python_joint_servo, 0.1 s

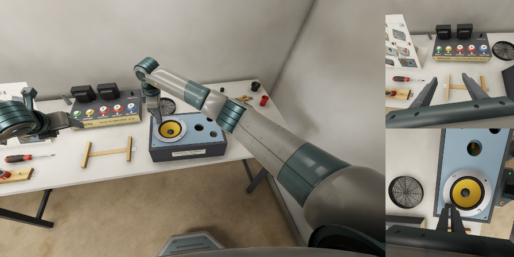R joints 63 -4 -62 64 -128 102 148, 660 90 132, 0 0 -100, -100 2 0, 8. L joints 59 72 -70 127 -137 75 72, 585 425 211, 56 14 -82, 24 -97 0, 78. Torso joints 805. Base. Camera 130 -5 724, 61 -7 -79, -11 -99 0
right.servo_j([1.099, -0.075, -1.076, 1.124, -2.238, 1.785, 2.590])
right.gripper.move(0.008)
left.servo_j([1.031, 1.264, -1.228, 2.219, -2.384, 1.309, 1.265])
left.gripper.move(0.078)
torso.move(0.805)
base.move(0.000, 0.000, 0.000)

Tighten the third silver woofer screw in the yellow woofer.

right.servo_j([1.099, -0.077, -1.075, 1.120, -2.239, 1.784, 2.595])
right.gripper.move(0.018)
left.servo_j([1.031, 1.263, -1.228, 2.218, -2.384, 1.309, 1.264])
